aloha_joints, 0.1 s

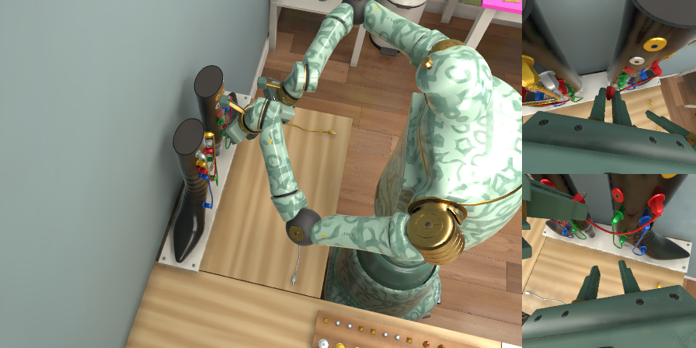R joints 90 40 -89 116 76 -78 77, 525 -94 229, 52 27 -81, 46 -89 0, 34. L joints 64 0 -43 88 65 -116 66, 595 -26 272, 53 -24 -81, -41 -91 0, 12. Torso joints 340. Base. Camera 348 730 1459, 9 -47 -88, -97 -22 2
[1.116, -0.002, -0.759, 1.529, 1.138, -2.033, 1.149, 0.11, 1.563, 0.706, -1.561, 2.029, 1.333, -1.359, 1.341, 0.31, 0.340, 0.000, 0.000, 0.000]

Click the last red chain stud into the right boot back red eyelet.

[1.119, -0.006, -0.762, 1.521, 1.114, -2.026, 1.166, 0.00, 1.505, 0.627, -1.599, 2.071, 1.235, -1.352, 1.392, 0.31, 0.340, 0.000, 0.000, 0.000]
